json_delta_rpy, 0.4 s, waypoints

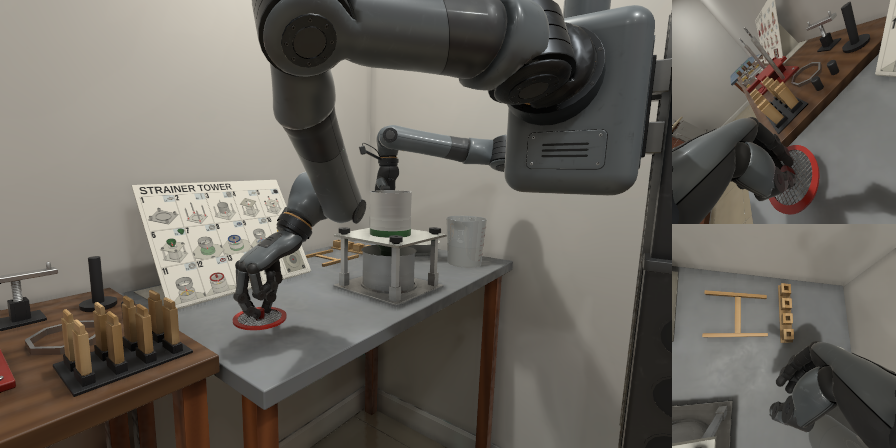R 572 -280 176, -46 45 -76, 53 -55 -65, 23, tips 17 27 124, 25 66 125, 6 67 125, -13 40 67. L 464 340 66, -2 3 -100, -26 -97 -2, 7, tips 17 -36 123, 25 -59 125, 6 -60 125, -13 -42 57. Base. Camera -35 775 312, 60 -79 -15, -80 -61 0

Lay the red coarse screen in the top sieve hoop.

{"right": {"position": {"x": 0.2, "y": -0.2, "z": -0.2}, "thumb": {"thumb_x": 0.1, "thumb_y": -0.1, "thumb_z": 0.0}, "index": {"index_x": 0.2, "index_y": 0.0, "index_z": -0.1}, "middle": {"middle_x": 0.0, "middle_y": 0.1, "middle_z": 0.0}, "ring": {"ring_x": -0.1, "ring_y": 0.0, "ring_z": 0.1}}, "left": {"position": {"x": 23.3, "y": -67.8, "z": 59.9}, "rotation": {"roll": -0.4, "pitch": 0.2, "yaw": -7.5}, "grip": 0.00, "thumb": {"thumb_x": 1.0, "thumb_y": -12.9, "thumb_z": -3.9}, "index": {"index_x": -0.5, "index_y": 6.5, "index_z": -2.5}, "middle": {"middle_x": 0.0, "middle_y": 6.5, "middle_z": -2.7}, "ring": {"ring_x": 0.1, "ring_y": 0.0, "ring_z": -0.1}}}
